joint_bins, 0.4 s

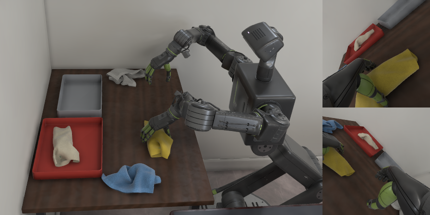R joints 102 71 -77 128 -98 81 -134, 415 -244 965, 1 -1 -100, 98 22 1, 69, tips 15 5 124, 21 89 125, 4 89 126, -13 90 121, -27 91 108. L joints 109 14 -113 116 59 -76 110, 443 -4 825, 4 0 -100, -100 -1 -4, 96, tips 15 10 123, 21 -104 125, 4 -105 125, -12 -105 122, -27 -100 104. Torso joints 282. Base. Camera 640 1392 1935, -12 -82 -56, -99 11 6

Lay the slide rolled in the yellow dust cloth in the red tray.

128 128 128 128 128 128 128 184 128 128 128 128 128 128 128 128 128 128 128 128 128 128 128 127 128 127 128 127 129 128 254 128 127 128 128 129 128 128 128 128 128 129 128 128 130 129 128 128 128 128
